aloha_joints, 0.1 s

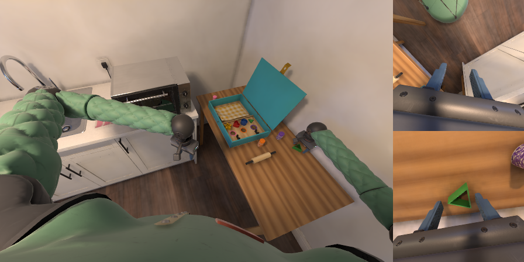R joints 21 49 -32 82 43 -79 72, 747 -575 35, 10 -14 -99, 83 55 0, 68. L joints 67 48 -95 140 62 -87 76, 442 119 263, 0 0 -100, 30 95 0, 50. Torso joints 922. Base. Camera 136 11 872, 59 11 -80, 18 -98 0
[1.161, 0.841, -1.664, 2.439, 1.082, -1.524, 1.321, 0.45, 0.373, 0.849, -0.550, 1.439, 0.749, -1.372, 1.260, 0.62, 0.922, 0.000, 0.000, 0.000]

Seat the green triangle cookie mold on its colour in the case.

[1.161, 0.841, -1.665, 2.439, 1.081, -1.524, 1.322, 0.45, 0.370, 0.840, -0.553, 1.423, 0.740, -1.356, 1.256, 0.62, 0.922, 0.000, 0.000, 0.000]
